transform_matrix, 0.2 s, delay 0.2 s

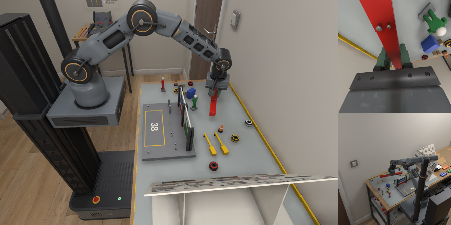R 635 22 110, 6 17 -98, -96 29 -1, 26. Base. Camera 375 -661 609, 4 74 -67, 100 -5 1
matrix: -0.280 -0.958 0.063 0.635 -0.943 0.286 0.170 0.022 -0.180 -0.012 -0.984 0.110; gripper: 0.026
base: 0.000 0.000 0.000

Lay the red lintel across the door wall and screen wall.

matrix: -0.071 -0.997 0.010 0.544 -0.982 0.072 0.175 -0.055 -0.176 0.003 -0.984 0.167; gripper: 0.000
